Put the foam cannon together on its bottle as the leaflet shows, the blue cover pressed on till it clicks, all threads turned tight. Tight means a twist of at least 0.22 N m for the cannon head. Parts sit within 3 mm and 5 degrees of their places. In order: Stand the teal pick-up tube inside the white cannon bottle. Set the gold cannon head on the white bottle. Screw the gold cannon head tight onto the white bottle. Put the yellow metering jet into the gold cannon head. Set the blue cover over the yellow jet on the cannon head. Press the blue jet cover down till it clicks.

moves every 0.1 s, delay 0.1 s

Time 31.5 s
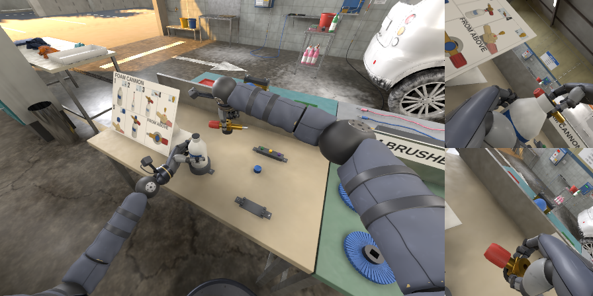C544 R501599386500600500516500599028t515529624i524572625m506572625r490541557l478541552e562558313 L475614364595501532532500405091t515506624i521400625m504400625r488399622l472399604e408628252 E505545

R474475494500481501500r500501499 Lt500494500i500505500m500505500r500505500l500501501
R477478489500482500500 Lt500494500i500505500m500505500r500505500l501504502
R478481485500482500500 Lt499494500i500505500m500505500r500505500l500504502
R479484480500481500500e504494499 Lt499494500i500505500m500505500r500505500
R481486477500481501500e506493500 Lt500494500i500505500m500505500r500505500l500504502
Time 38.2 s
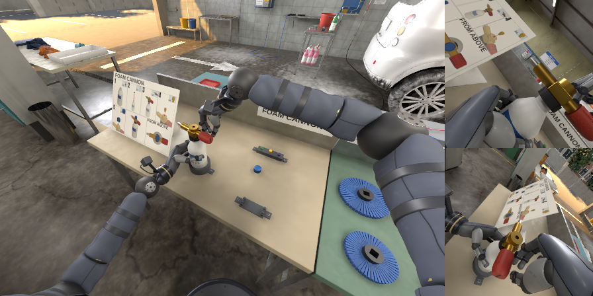C544 R486590357500600500421499561008t515535624i524558626m506559625r490541566l479540560e578552310 L475614364595501532532500405060t514491624i521416625m504415625r488414622l473415609e407627253 E505545

R461500475499488500500
R454501489499490500500e463498508
R453501507
R459500523500499500500
R471501535e457496501
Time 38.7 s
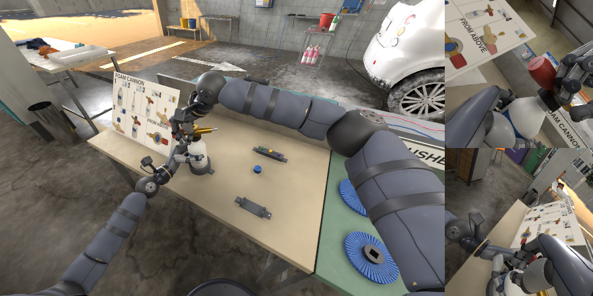C544 R466591353500600499413500550008t515535624i524558626m506557625r490541566l479540560e564552313 L475614364595501532532500405060t514490624i521416625m504415625r488414622l473415609e408627253 E505545

R485501543e461493499
R503500547501500500500e471497498
R518500543
R533500534
R543501521t499500500e525501502
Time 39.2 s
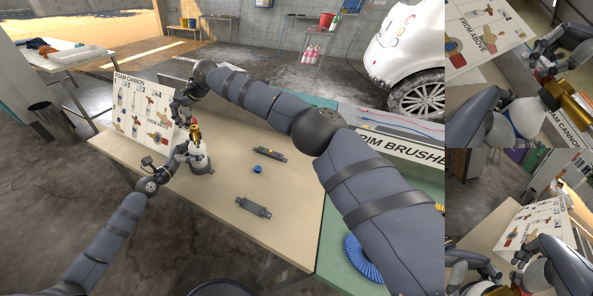C544 R467591377500600499413500549008t516535624i524558626m506558625r490541566l479540560e546551313 L475614364595501532532500405060t514490624i521416625m504415625r488414622l473415609e408627253 E505545

R548500505e545499502 Lt503456488i500523497r499506499l500502500
R545500489e557500498
R536500472e558500494
R525500461e552497491 Ll499504501
R508500455
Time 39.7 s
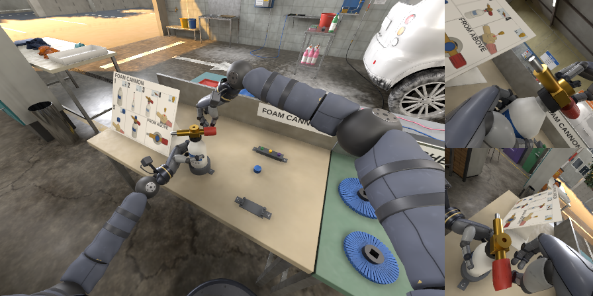C544 R487591371500600500413500549007t515536624i524558626m506558625r490541566l479540560e568550312 L475614364595501532532500405060t514490624i521416625m504415625r487414621l473415609e407627253 E505545

R492500454
R475500460
R463500470
R454501486e466493507
R452502502
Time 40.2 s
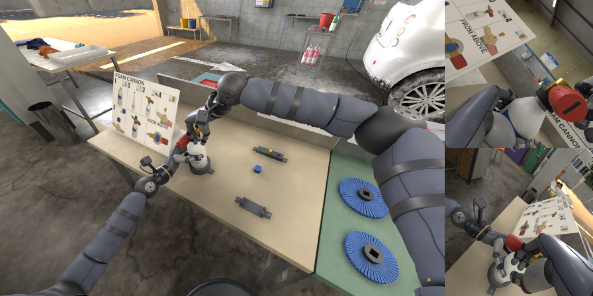C544 R477591351500600500413500549007t515535624i524558625m506557625r490541566l479540560e575548311 L475614364595501532532500405060t514490624i521416625m504415625r487414621l472415609e407627253 E505545

R457500518
R466500531e452500503
R482500542e460503500 Ll501503500
R497500547e467505498
R515501544
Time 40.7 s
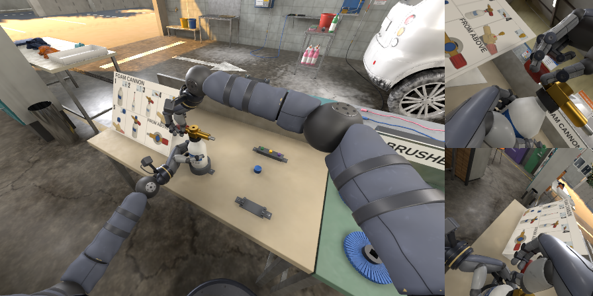C544 R460591366500600499413501549008t515535624i524558625m506558625r490541566l479540560e551548313 L475615364595501532532500405060t515490624i521416625m504415625r487414621l473415609e408627253 E505545

R529501537
R541501524
R546500509501502500500
R545500492501504500500 Ll500504501
R540500476500506500500
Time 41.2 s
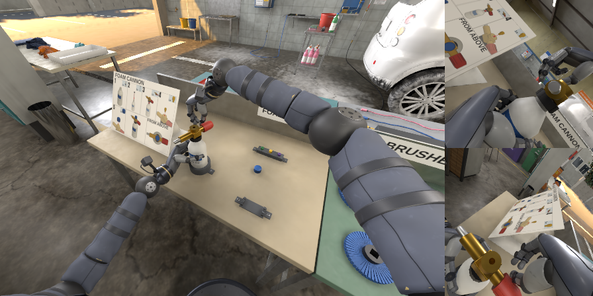C544 R479591379500600500414500551007t515536624i524558625m506558625r490541566l479540560e554551313 L475614364595501532532500405060t515490624i521416625m504415625r487414621l473415609e408627253 E505545

R528500463499507500500t499499500
R513500456499508500500
R495500454500508500500
R480500457500507500500
R467500467499507500500t501500500
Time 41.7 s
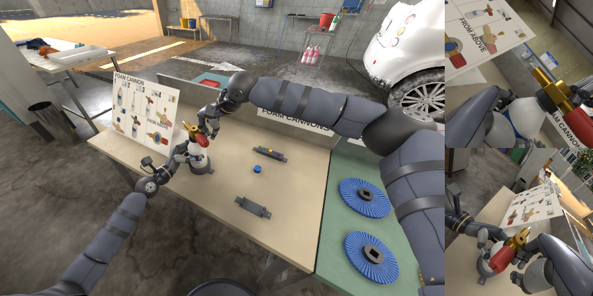C544 R486591357499600501422499563008t514535624i524558626m506558625r490541566l479540560e579549310 L475614364595501532532500405060t514490624i521416625m504415625r487414621l473415609e407627253 E505545

R460500479499507500500e469491507
R465501490499505500500e469492506
R476500497499503500500t500496500i500504500m501507501
R490493500t500488500i500513500m500513500
R499486501500501500500t500482500i500518500m500519500
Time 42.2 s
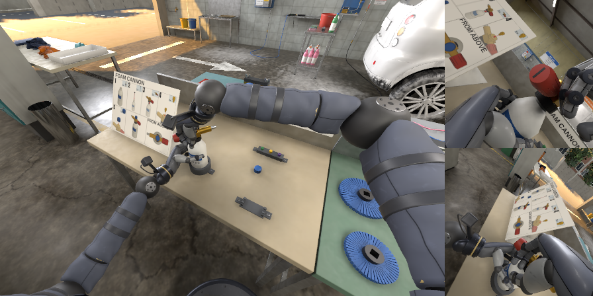C544 R471591349500600499429500570012t515533624i524560625m506560625r490541566l479540560e567545312 L475614364595501532532500405060t515490624i521416625m504415625r487414621l473415609e408627253 E505545

R504481502i500515500m500520500
R505480504500502500500
R505485511500504500500m500502500
R504491518500506500500
R504495522500507500500m500497500 Lr501506500l500503500
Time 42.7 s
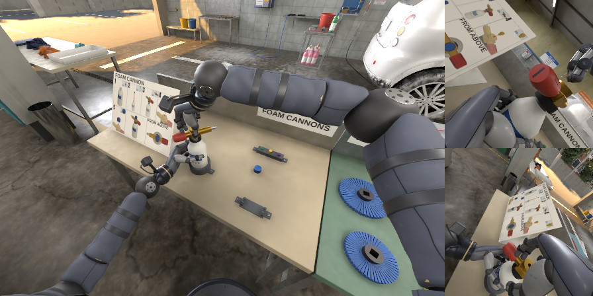C544 R473583353500600500432500574047t515517624i524577626m506580625r490541566l479540560e567541312 L475614364595501532532500405060t515490624i521416625m504415625r487414621l473415609e408627253 E505545

R504498523500507500500
R503502521500506500500m500499500
R503506518500506500500e492498501
R502509511e495500501 Ll500505501
R501510504501501500500
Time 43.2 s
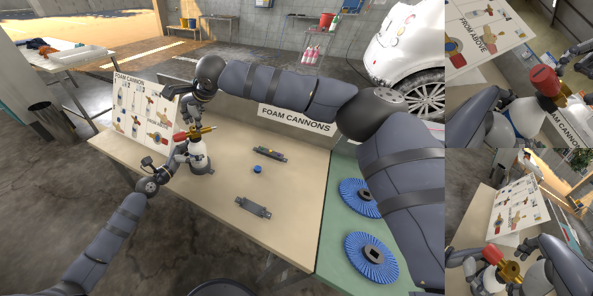C544 R474584364499600499442500581046t515516624i524577626m506577625r490541566l479540560e563541312 L475614364595501532532500405060t515490624i521416625m504415625r488414621l473415609e408627253 E505545

R500508500
hold
R500500500
hold
R500500500500501500500
R500501500500503500500
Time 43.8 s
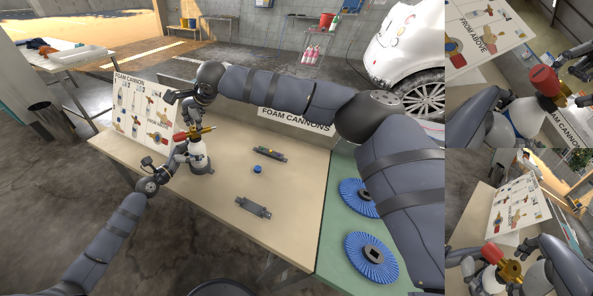C544 R474586365499600500442500582046t515516624i524577626m506577625r490541566l479540560e563542312 L475614364595501532532500405060t515490624i521416625m504415625r488414621l473415609e408627253 E505545

R500502499500504500500
R500503499500507499500
R499504499500510499500
R499505499500511500500
R499506499500510500500
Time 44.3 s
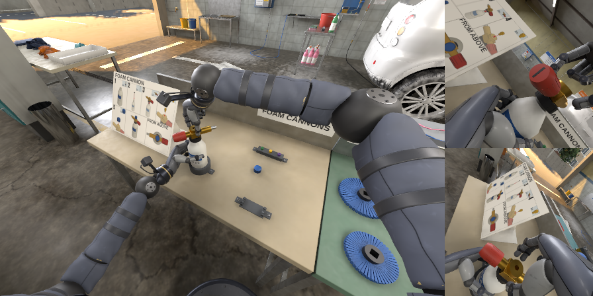C544 R474588364500600500453500588046t515516624i524577626m506577625r490541566l479540560e561541312 L475614364595501532532500405060t515490624i521416625m504415625r488414621l473415609e408627253 E505545

R500508499500506500500
R500510499t500504500i500495500m500496500
R500507500500501500500t500505500m500495500
R500503501i500494500m500495500
R500501500t500504500i500494500m500495500
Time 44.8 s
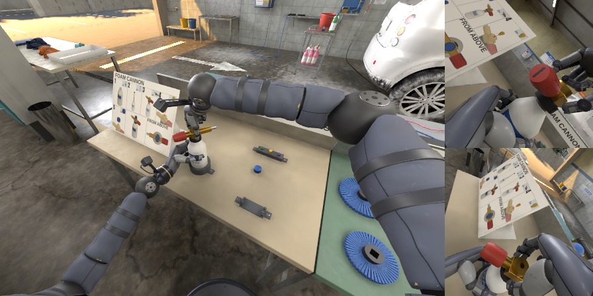C544 R474592364500600500461500592037t515520624i524572626m506573625r490541566l479540560e560542312 L475614364595501532532500405060t515490624i521416625m504415625r488414621l473415609e408627253 E505545

Rt500503500i500494500m500495500
Rt500503500i500497500m500495500
R500500500500501500500t500504500i500500499m500500499
R500500500500507500500t501508499i499494499m500496499r500500499
R500499499500513500500t502526492i498485496m499487495r500500497l500500498
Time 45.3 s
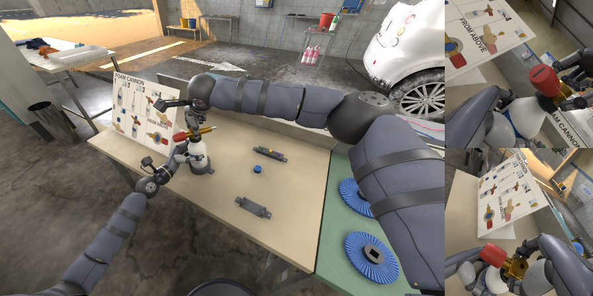C544 R474592364500600500463500593032t515523624i524570625m506570625r490541566l479540560e559542312 L475614364595501532532500405060t515490624i521416625m504415625r488414621l473415609e408627253 E505545

R500499499500515500500t505541482i497476492m499478491
R500500500500515499500t507544478i497475490m499476489r500500497l501500497
R500499500500516499500t507544478i496474490m499475489r500500497
R500499500500516500500t507544478r500500497l501501498e488503500
R500499500500516500500r500500497l501500498
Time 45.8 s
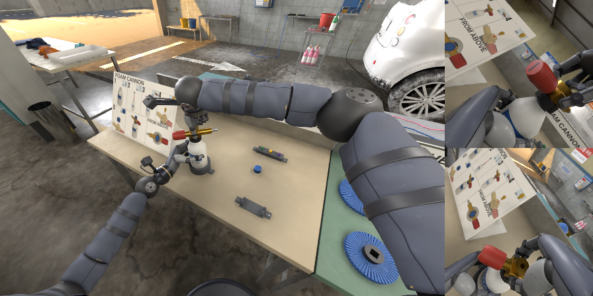C544 R474592364500600500491500600027t513526624i524567625m507569625r490540562l479540556e554541312 L475614364595501532532500405060t515490624i521416625m504415625r488414621l473415609e408627253 E505545

R501499500500515500500t509544478r500500497l500500498
R501499499500514500500
R501499499500513499500m498474488r500501497l500500498
R500499499500512499500
R501499500500511500500t513544478l500501498
